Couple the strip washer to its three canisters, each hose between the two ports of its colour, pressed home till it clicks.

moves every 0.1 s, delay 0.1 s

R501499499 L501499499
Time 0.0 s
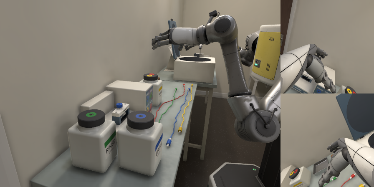C519 R599532596433547443436504577104t509490633i525612635m507613635r489613631e720558619 L531517451468547582595520525104t509510633i525388635m506387635r489387631e599578385

R501497499 L501497499
R501492499e499493501 L501492499e500493500
R501485499e499486500 L501486499e501487500
R501479499e499479500 L502479498e501480500
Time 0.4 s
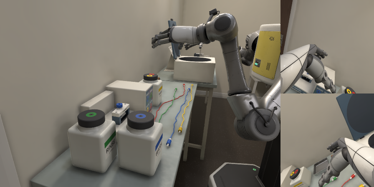C519 R599529596433547442436504577104t509490633i525612635m507613635r489613631e719555619 L531514452468547582595520525104t509510633i525388635m506387635r489387631e598575385

R502474499e498475502 L502474498e498476500
R501472499e498474503 L501472499e496475500
R501475498e498476502 L501476499e498477501
R501478498e499478501 L501479499e500479500
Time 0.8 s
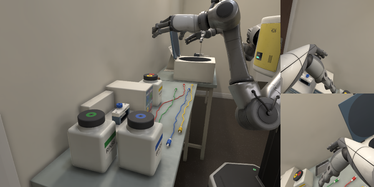C519 R599518596433547442436504577104t509490633i525612635m507613635r489613631e719544620 L531502451468547582595520525104t509510633i525388635m506387635r489387631e597565385

R501478499e499479500 L501479499e500480500
R501478499e499479500 L501478499e500479500
R501476499e499478501 L501477498e500478501
R501477499e499478500 L501478498e501479500
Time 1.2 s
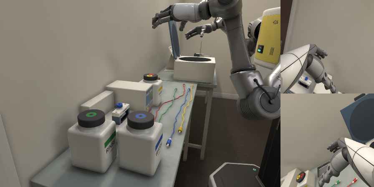C519 R599508596433547442436504577104t509490633i525612635m507613635r489613631e719535620 L531493451468547582595520525104t509510633i525388635m506387635r489387631e597556384

R501478499e500478500 L501478499e501479500
R502478498e500478500 L501478499e501479500
R502477498e499478501 L502477499e500478501
R501478499e499479500 L502479498e501480501
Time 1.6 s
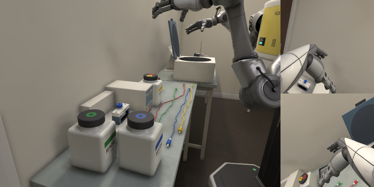C519 R600500596433547442436504577104t509490633i525612635m507613635r489613631e719526620 L531485452468547582595520525104t509510633i525388635m506387635r489387631e597546384

R501483499e501482498 L501484498e505484501
R501491499e501489498 L501491499e504491500
hold
L501499499
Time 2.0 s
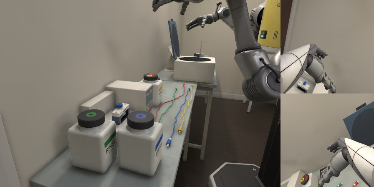C519 R600496596433547442436504577104t509490633i525612635m507613635r489613631e720521619 L532481451468547582595520525104t509510633i525388635m506387635r489387631e599542385

hold
hold
hold
Li499500500m500502500
Li497500500m499521498r499511501
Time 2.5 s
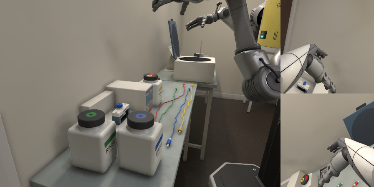C519 R599496596433547442436504577104t509490633i525612635m507613635r489613631e720521619 L531481452468547582595520525104t509510633i525387635m506388635r489387631e599542384

Li494500500m498547484r499545493
Li493500500m500558458r500563468
Lm501541454r501553444
Lm502517467r502524450
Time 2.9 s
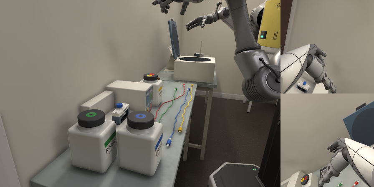C519 R599496596433547442436504577104t509490633i525612635m507613635r489613631e720521619 L531481452468547582595520525074t509510633i517389635m506451591r489456588e599542385

hold
Lm500501493r500500492
Lr500500498
Ri499500500m500498500 Lm500500497
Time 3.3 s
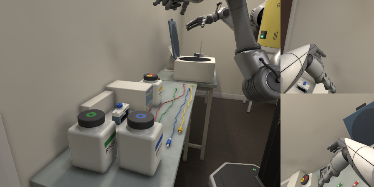C519 R599496596433547442436504577104t509490633i525612635m507613635r489613631e720521619 L531481452468547582595520525073t509510633i517389635m506453581r489457572e599542385

Ri497500500m499479498r499489501
Ri494500500m498453484r499455493
Ri493500499m500442458r500437468
Rm501459454r501447444
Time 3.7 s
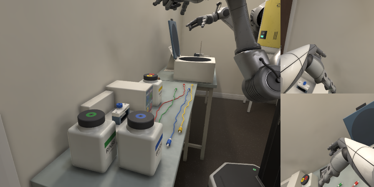C519 R599496596433547442436504577082t509490633i519612635m505564617r487567622e720521619 L531481452468547582595520525073t509510633i517389635m507453581r489457572e599542385

Rm502483467r502476450
hold
Rm500499493r500500492
Rr500500498
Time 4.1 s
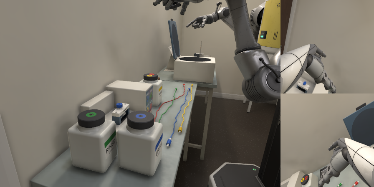C519 R599496596433547442436504577073t509490633i517612634m506547582r489543572e720521619 L531481452468547582595520525073t509510633i517389635m507453581r489457572e599542385

Rm500500497
hold
hold
B499503499
B498512494
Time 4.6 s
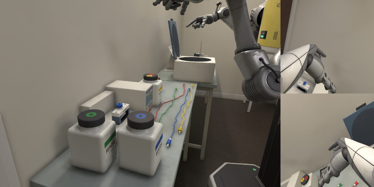C519 R599496596433547442436504577073t509490633i517612634m507547581r489543572e720521619 L531481452468547582595520525073t509510633i517389635m507453581r489457572e599542384

B495526488
B493539482
B491550478
B490558474
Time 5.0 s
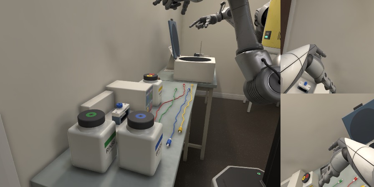C519 R606496585431547446440504580073t509490633i517612634m507547581r489543572e727521603 L531480444472547584596520521073t509510633i517389635m507453581r489457572e596542373

B489563472
B489563471
B490560473
B491553475
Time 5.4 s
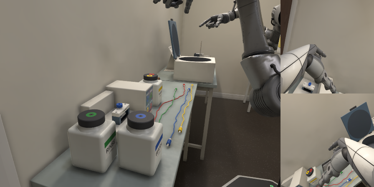C519 R616496564426547452447504585074t509490633i517612634m507547581r489543572e739521572 L530481430479547586597520513073t509510633i517389635m507453581r489457572e588542356

B493544480
B494533485
B496520491
hold
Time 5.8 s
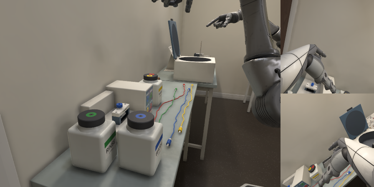C519 R621496552424548455451503587074t509490633i517612634m507547581r489543572e744521555 L529481422483546587598520508073t509510633i517389635m507453581r489457572e583542346

hold
hold
hold
hold
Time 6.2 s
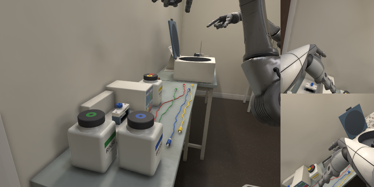C519 R621497554424547455451504587074t509490633i517612634m507547581r489543572e744521555 L529481424483547587598520508073t509510633i517389635m507453581r489457572e583542346

hold
hold
hold
R501500500
